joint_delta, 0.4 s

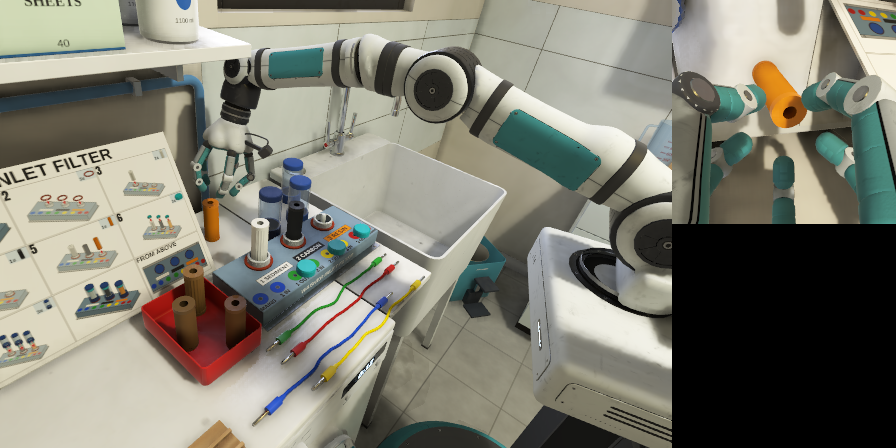R joints 10 68 38 19 72 -42, 815 -59 138, 9 30 -95, 89 40 21, 52, tips 0 -34 147, 32 -11 147, 20 27 147, -20 27 147, -32 -11 146. Torso joints 746. Base. Camera 350 576 599, 23 -79 -57, -92 -36 14

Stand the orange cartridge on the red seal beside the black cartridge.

R499507487501500507499i500500500m500500500r500500500l500500500
